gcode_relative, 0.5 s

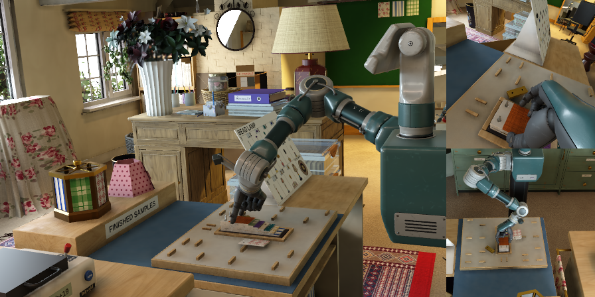R 549 -150 72, 39 1 -92, 2 -100 0, 33, tips 15 14 124, 15 80 125, 6 44 74, -10 40 64, -22 39 59. Camera -43 1227 597, 40 -89 -21, -91 -40 -6

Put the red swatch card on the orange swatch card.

G91 G1 X-0.4 Y0.0 Z6.8 A0.0 B0.0 C0.0 S33.3
M100 (ring) 0.0 -0.1 1.3
